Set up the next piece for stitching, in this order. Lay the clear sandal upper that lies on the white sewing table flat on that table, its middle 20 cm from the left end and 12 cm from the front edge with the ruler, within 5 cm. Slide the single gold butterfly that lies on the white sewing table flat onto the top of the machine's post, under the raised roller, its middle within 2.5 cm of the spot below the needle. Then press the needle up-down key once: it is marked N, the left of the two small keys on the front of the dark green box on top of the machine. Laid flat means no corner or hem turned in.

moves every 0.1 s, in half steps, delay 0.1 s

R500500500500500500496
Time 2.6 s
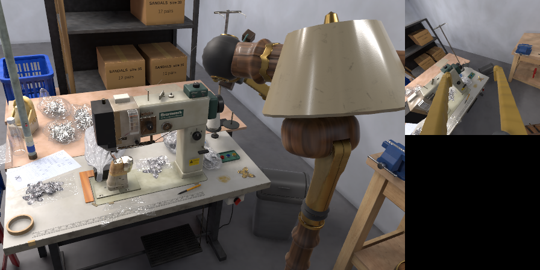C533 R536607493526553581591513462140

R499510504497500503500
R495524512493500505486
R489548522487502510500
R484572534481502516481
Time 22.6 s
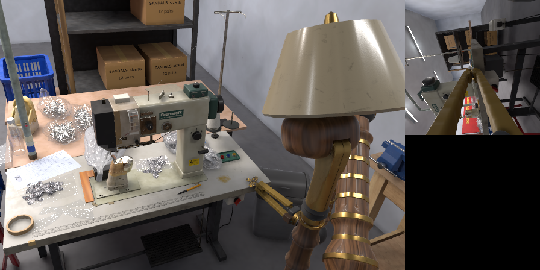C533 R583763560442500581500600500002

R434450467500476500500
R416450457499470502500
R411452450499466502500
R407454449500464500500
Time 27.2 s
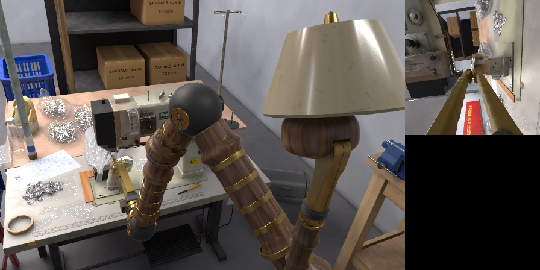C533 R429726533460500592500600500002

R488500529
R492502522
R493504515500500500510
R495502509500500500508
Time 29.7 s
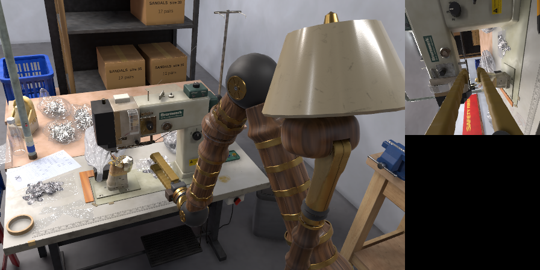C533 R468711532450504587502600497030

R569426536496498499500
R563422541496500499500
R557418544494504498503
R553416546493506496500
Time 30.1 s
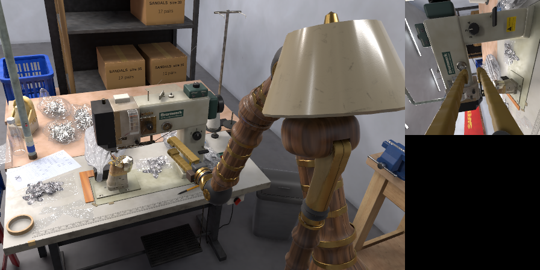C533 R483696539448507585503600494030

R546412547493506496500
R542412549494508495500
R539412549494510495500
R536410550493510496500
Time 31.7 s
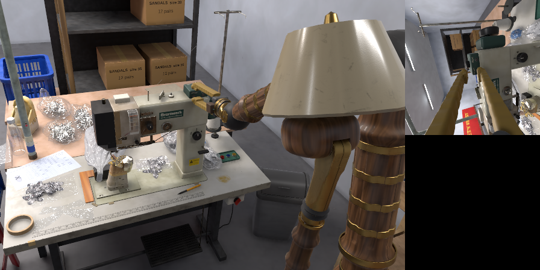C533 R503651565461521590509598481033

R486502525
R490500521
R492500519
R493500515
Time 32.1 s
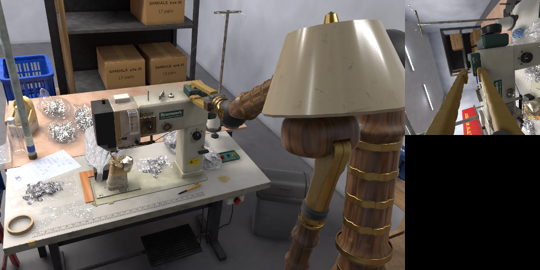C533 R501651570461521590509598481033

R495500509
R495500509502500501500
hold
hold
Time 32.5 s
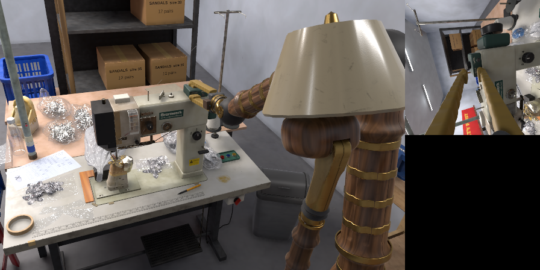C533 R500651571461522590509598480033

R502500494
R514500475502500501508
R537498453
R562492440502498501521
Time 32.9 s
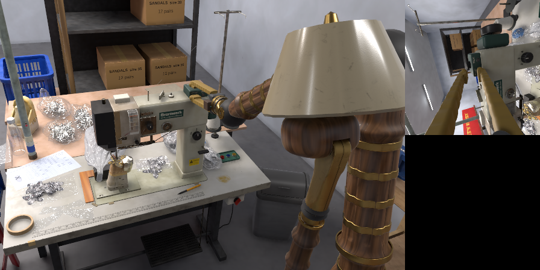C533 R502651569461521590509598480033

R578488433
R584490432500500500533
R583490437
R576490442498502499526
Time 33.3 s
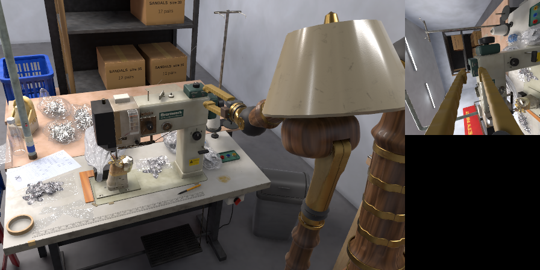C533 R517649555460520589508598482044

R560492454
R542494470
R520496486
hold
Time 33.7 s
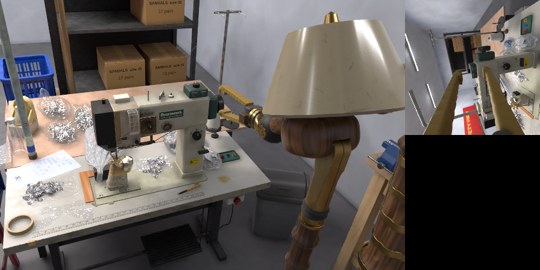C533 R530647545460520590508598482070

hold
hold
hold
hold
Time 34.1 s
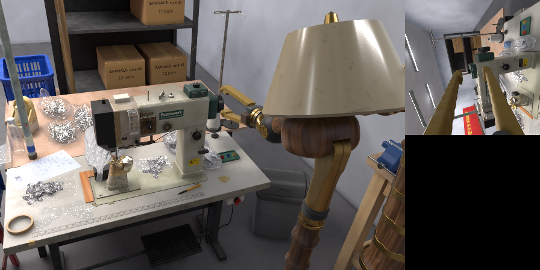C533 R531647545461521590509598481070

hold
hold
hold
hold
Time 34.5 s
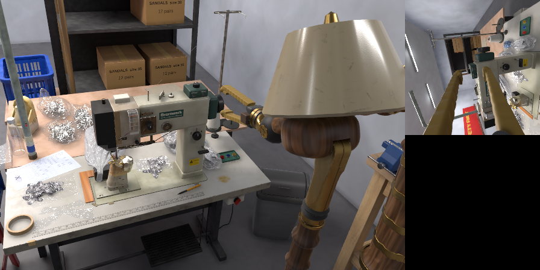C533 R531647545461521590509598481070

hold
hold
hold
hold
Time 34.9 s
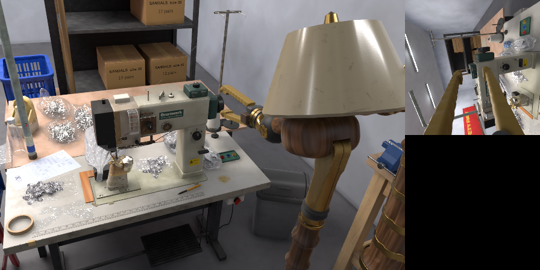C533 R531647545461521590509598481070

done
